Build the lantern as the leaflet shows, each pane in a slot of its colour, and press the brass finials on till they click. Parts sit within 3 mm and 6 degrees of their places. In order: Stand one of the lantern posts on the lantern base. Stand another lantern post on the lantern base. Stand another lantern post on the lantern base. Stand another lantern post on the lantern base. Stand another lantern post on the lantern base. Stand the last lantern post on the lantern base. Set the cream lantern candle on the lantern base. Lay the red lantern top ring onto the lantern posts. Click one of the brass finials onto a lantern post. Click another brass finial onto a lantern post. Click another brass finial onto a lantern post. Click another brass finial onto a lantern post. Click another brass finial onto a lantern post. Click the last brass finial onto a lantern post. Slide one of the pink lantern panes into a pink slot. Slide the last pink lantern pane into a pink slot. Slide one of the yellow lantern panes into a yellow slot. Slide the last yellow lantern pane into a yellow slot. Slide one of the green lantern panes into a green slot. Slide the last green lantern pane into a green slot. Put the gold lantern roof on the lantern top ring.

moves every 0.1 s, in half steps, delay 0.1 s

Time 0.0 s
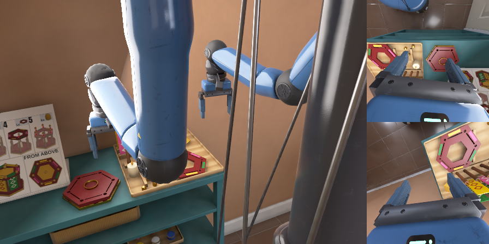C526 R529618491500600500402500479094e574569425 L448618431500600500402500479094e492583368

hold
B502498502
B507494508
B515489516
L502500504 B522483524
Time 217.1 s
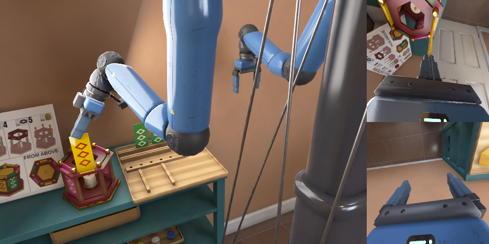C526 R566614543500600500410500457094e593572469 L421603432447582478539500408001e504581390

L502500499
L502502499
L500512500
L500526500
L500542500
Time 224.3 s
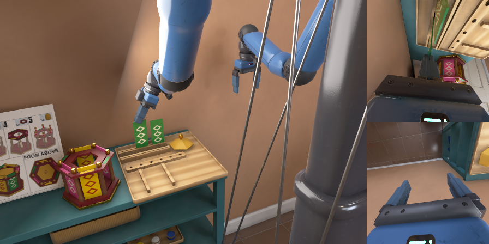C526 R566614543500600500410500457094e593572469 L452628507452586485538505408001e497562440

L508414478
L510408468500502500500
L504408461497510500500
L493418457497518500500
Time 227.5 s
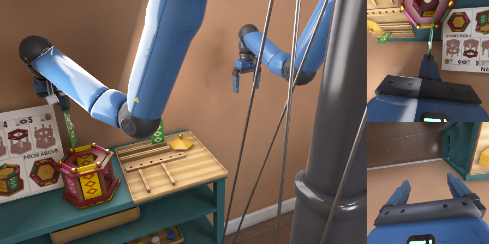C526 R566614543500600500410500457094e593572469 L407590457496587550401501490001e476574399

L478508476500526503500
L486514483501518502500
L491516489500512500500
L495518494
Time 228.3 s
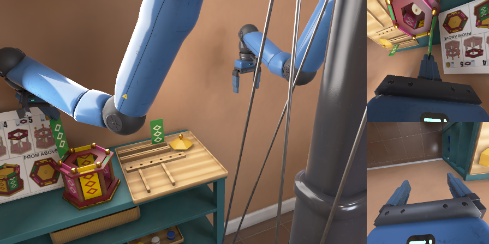C526 R566614543500600500410500457094e593572469 L401595452507587550401500513001e469571398

L500500500
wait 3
L502508499
L503516500
L503522500
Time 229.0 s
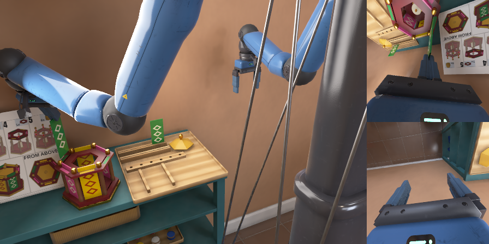C526 R566614543500600500410500457094e593572469 L401596452507587550401500513001e469571398

L500524500
L500524500
L500520500
hold
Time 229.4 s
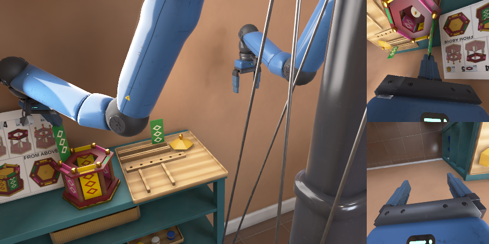C526 R566614543500600500410500457094e593572469 L401601452507587550401500513001e470572398

L502502499
hold
hold
L499512498
L499528498
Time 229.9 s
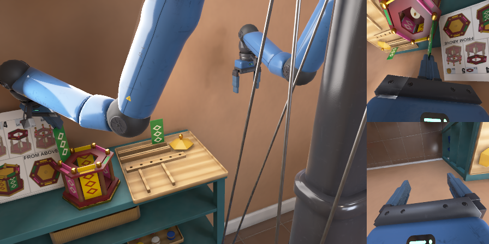C526 R566614543500600500410500457094e593572469 L402603452506587550401500513001e471572398

L500544500
L502556499
L502560499
L502560499
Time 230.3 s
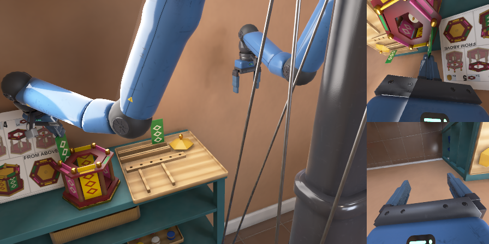C526 R566614543500600500410500457094e593572469 L402612452507587550401500513001e472573397

L502556499
L502552499
L499540498
L499528498
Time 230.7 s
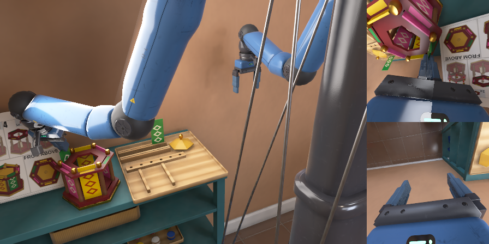C526 R566614543500600500410500457094e593572469 L402625452507587550401500513001e474573397

L502520499
L502516499
L502508499
L500502500
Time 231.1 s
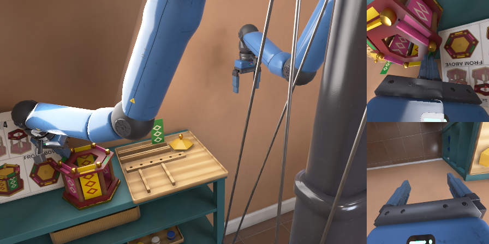C526 R566614543500600500410500457094e593572469 L402630451507586550401500513001e473573397

hold
hold
L500498500500500500512
hold
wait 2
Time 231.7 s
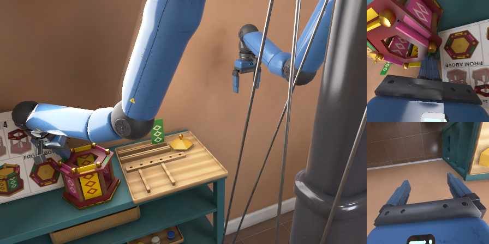C526 R566614543500600500410500457094e593572469 L402630451507587550401500513001e473573397

hold
hold
L500498500
L500486500
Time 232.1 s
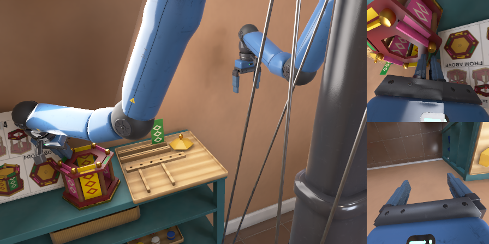C526 R566614543500600500410500457094e593572469 L402630451507587550401500513013e473573397

L505472503500502500500
L525466521500510500500
L547466542503520500516
L564476559503528500500
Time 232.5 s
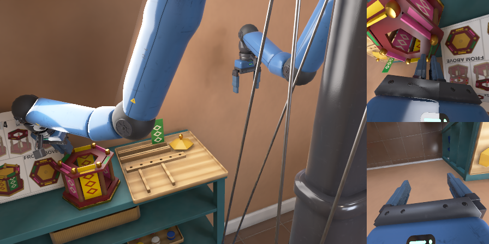C526 R566614543500600500410500457094e592572469 L404625453508587549401500516013e474574397

L574488569503532500500
L576496572504532499500
L576500572503532497500
L577502569503534497500
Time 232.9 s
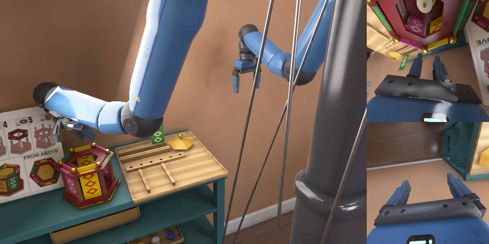C526 R566614543500600500410500457094e593572469 L419622468519586548407499538029e478575401

L577504569504534499500
L575504570503534500500
L575502570503532500500
L575502568503532497500
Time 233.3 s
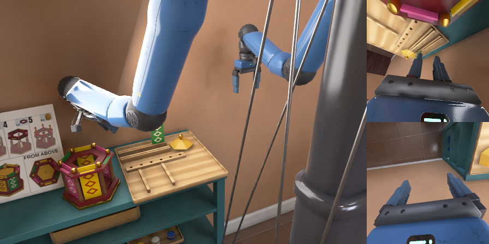C526 R566614543500600500410500457094e592572469 L436623483531585543420499560029e480574408

L575504568503534497500
L574504569503534497500
L574504569503532497500
L570502564503530497500
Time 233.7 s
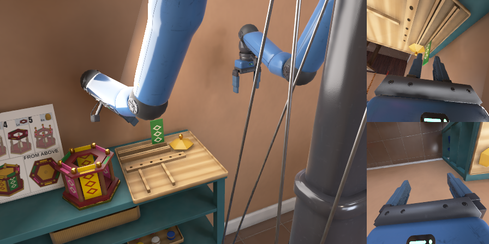C526 R566614543500600500410500457094e593572469 L453624499543583535438498578029e480570418

L565502558502528499500
L553502547502522499500
L541500534502516499500
L526500523502512499500
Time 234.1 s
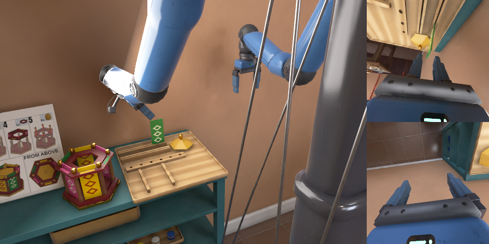C526 R566614543500600500410500457094e593572469 L467625512550582527456498590029e480564430

L516500513502508499500
L509500508
hold
L501500502
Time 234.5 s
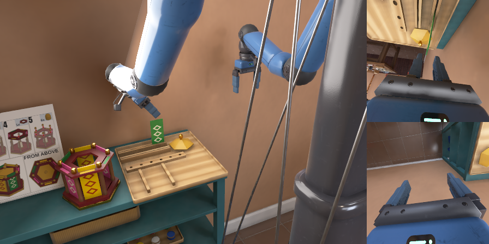C526 R566614543500600500410500457094e593572469 L471625515553582524462498592029e480561434

hold
hold
hold
hold
L502512499501502502500
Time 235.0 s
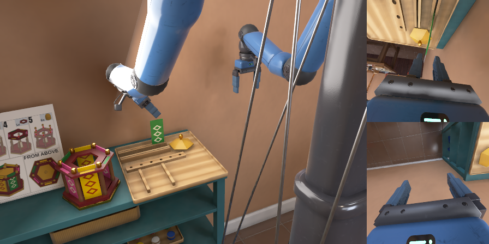C526 R566614543500600500410500457094e593572469 L471625516553582524461498592029e480561434

L503524497
L505526496503500500500
L502520499
L502516499
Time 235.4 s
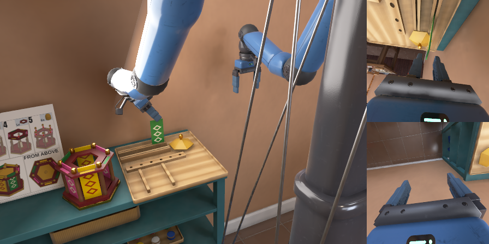C526 R566614543500600500410500457094e593572469 L472630515552582525462496592029e480561434

L500508500
hold
hold
L500500500501500502470
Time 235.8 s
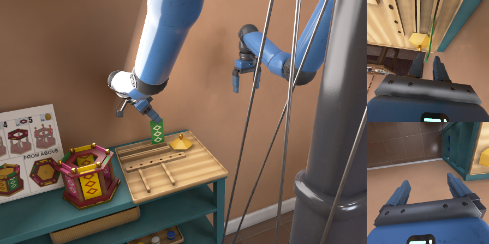C526 R566614543500600500410500457094e593572469 L472632515552581525462496592029e480561434

hold
hold
hold
hold
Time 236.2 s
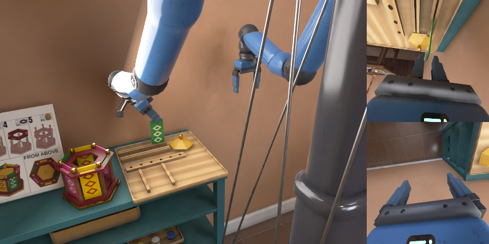C526 R566614543500600500410500457094e593572469 L472632515552582525462495592015e480561434

hold
hold
hold
L500484500
L500466497
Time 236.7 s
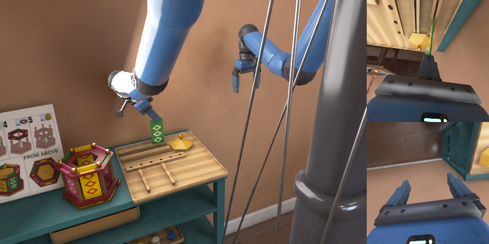C526 R566614543500600500410500457094e593572469 L472632515552582525462495592001e480561434

L502450493
L506442485
L508442465499498498500
L506450444499492498500
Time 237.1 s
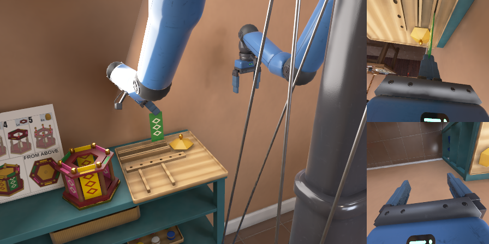C526 R566614543500600500410500457094e593572469 L472622514551582525462495592001e482565430

L490454428499482498500
L471456420499472498500
L459462420499466498500
L454466424499464498500
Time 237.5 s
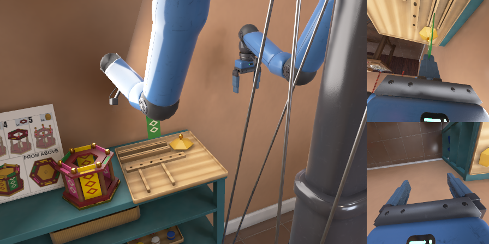C526 R566614543500600500410500457094e593572470 L470611500548582532450496586001e487573416

L453468430497464497500
L453470433497464497500
L450472432499464498500
L449472431499466498500
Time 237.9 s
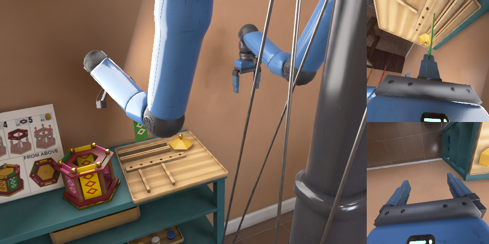C526 R566614543500600500410500457094e593572469 L460604484538582543428498569001e491578403

L449470431499466498500
L449470431499464498500
L452472431499464498500
L452472431499466498500
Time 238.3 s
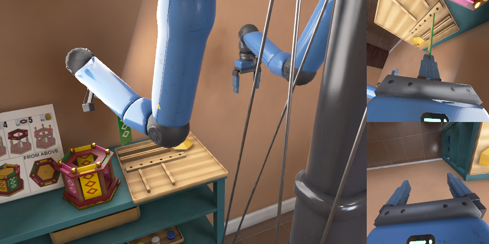C526 R566614543500600500410500457094e593572469 L449597468527582551412499548001e494579396

L451476434499466498500
L454482437499468498500
L463492448497474500500
L473502463498480501500
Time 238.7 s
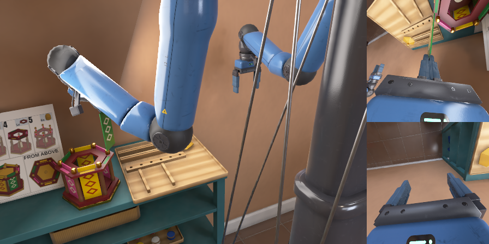C526 R566614543500600500410500457094e593572469 L438592454514582556403500524001e495580391

L481510477500488500500
L490514488500494500500
L496512495500496500500
L499508498
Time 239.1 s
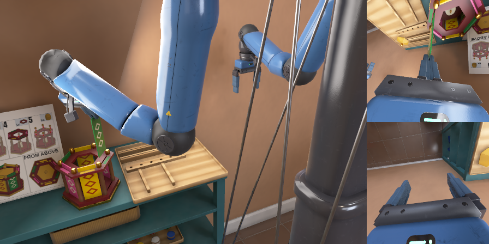C526 R566614543500600500410500457094e593572469 L434594448508582557401500514001e497580389

hold
hold
hold
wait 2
L503506500
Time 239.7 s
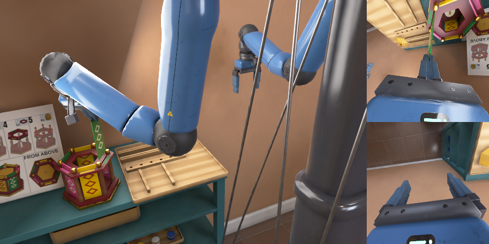C526 R566614543500600500410500457094e593572469 L434595447507582557401500513001e497581389

L503512500
L501516502
L500518500
L500518500
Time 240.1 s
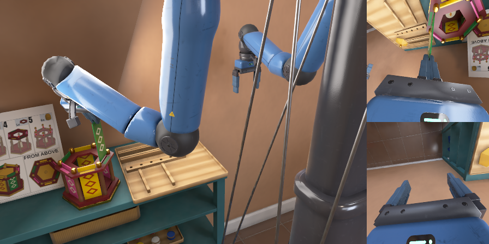C526 R566614543500600500410500457094e593572469 L434598448507582557401500513001e498581389

L499518498
L500518500
L502516499
hold
